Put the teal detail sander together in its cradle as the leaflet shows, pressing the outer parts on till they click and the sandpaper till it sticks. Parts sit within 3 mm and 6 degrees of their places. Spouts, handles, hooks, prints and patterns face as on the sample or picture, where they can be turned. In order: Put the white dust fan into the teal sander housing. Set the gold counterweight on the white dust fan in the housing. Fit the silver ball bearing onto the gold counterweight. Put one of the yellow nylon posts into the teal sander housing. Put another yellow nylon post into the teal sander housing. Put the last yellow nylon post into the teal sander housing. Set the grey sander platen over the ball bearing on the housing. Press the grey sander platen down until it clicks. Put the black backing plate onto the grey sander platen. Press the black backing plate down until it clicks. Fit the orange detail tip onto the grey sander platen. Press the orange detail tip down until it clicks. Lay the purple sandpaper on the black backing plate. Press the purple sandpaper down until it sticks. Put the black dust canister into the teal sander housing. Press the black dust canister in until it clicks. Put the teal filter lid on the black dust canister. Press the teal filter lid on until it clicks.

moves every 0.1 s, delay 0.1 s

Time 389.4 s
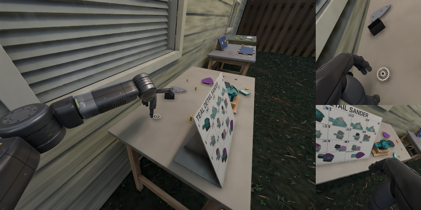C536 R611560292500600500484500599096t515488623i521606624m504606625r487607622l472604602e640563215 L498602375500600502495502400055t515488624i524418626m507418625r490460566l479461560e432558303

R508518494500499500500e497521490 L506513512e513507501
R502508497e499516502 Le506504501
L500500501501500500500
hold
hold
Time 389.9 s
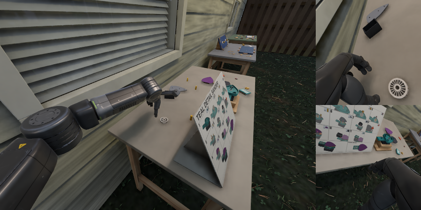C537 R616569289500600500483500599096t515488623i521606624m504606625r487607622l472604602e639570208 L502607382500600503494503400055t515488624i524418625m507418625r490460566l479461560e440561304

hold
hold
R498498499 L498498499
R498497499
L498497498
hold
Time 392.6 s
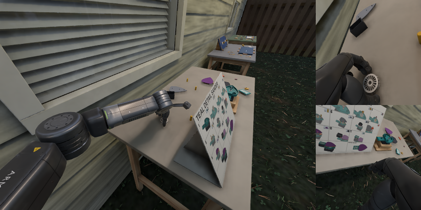C536 R616569289500600500483500599096t515488623i521606624m504606625r487607622l472604602e639570209 L512617374500600503494503400055t515488624i524418625m507418625r490460566l479461560e444566304

Lt500495500i500505500m500505500
hold
L499500499i500505500m500505500
Lt500495500i500505500m500505500
Lt500495500i500505500m500505500
Li500505500m500505500
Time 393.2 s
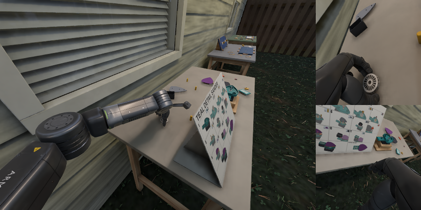C536 R616569289500600500483500599096t515488623i521606624m504606625r487607622l472604602e639570209 L512617374500600502494502400046t515486624i524425626m507425625r490460566l479461560e444566304

Lt500495500i500505500m500505500
Lt500495500i500505500m500505500
Lt500495500i500505500m500505500
Lt500499500i500506500m499500500
Lt501495499i500502499m500502499
Lt501488498i499504498m500505498r500500498l500500498
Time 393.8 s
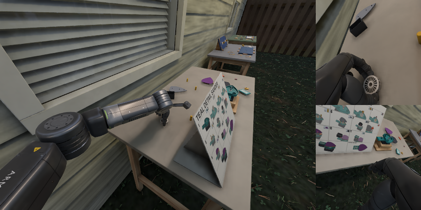C536 R616569289500600500483500599096t515488623i521606624m504606625r487607622l472604602e639570209 L513616374500600503494503400038t515485625i524433626m506431626r490460566l479461560e444566304

Lt501481497i499506498m500508498r500500497
Lt502480496i499508498m500508497l501500497
Lr500500497
Li499509498m500509497r500500497l501499498
Lt501481497l501499498
Lr500500497l500500498
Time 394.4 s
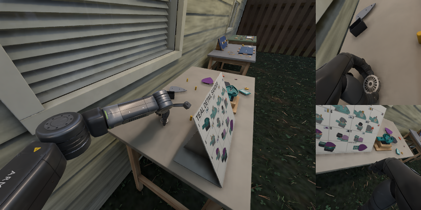C537 R616569289500600500483500599096t515488623i521606624m504606625r487607622l472604602e639570209 L513617374500600503494503400035t515482624i524433625m507432625r490460561l479460555e444566304

Ll500500498
L499498499
L498491499r500499497l500499498
L497480497
L495465494
L492456490500499499500r500499499l500499499
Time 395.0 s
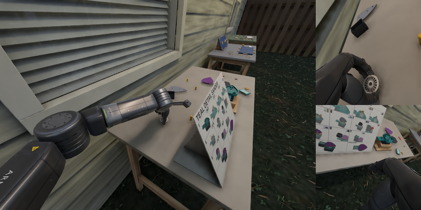C537 R616569289500600500483500599096t515488623i521606624m504606625r487607622l472604602e638570208 L512613374500600503494503400035t515482624i524433625m507432625r490459558l478459552e443564304

L490450486499498499500e489472499
L489449482499498500500
L487451476499498500500t502481496r499499499l500500499
L486456469499498500500
L485462462499498500500
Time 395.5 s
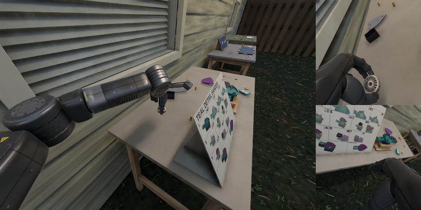C537 R616569289500600500483500599096t515488623i521606624m504606625r487607622l472604602e638570209 L508589366500600502496502400035t515482624i524433625m507432625r490458557l478458551e436552303

L485467457e478479492
L486473455498499500500
L486476455498498500500
L488481462
L491486471499499501500
